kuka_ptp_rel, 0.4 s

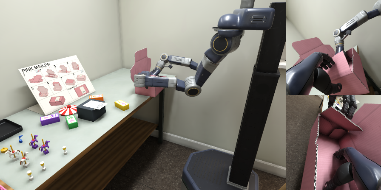R joints 4 38 -13 58 43 -74 -62, 584 -68 793, 4 4 -100, 41 91 6, 96, tips 14 -17 120, 21 105 125, 4 104 125, -13 105 122, -28 104 103. L joints -15 33 46 70 53 -98 -89, 545 91 883, 22 -58 -78, -26 74 -63, 60, tips 15 -10 124, 21 -86 124, 4 -84 125, -12 -84 122, -28 -87 109. Torso joints 573. Base. Camera -23 1152 1324, 45 -79 -41, -87 -49 -2

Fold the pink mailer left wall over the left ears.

R: PTP_REL {A1 0.00, A2 -0.05, A3 -0.01, A4 0.13, A5 -0.03, A6 -0.04, A7 0.05}
R: GRIP(90.6)
L: PTP_REL {A1 6.13, A2 8.71, A3 -8.30, A4 -14.49, A5 -7.75, A6 -4.95, A7 -6.18}
L: GRIP(54.8)
L: SET_thumb({thumb_x 1.0, thumb_y -8.7, thumb_z 0.1})
L: SET_index({index_x -0.9, index_y 8.0, index_z 1.9})
L: SET_middle({middle_x 0.0, middle_y 3.5, middle_z 0.3})
L: SET_ring({ring_x 0.0, ring_y 3.2, ring_z 0.0})
L: SET_little({little_x 0.4, little_y 2.9, little_z 0.0})
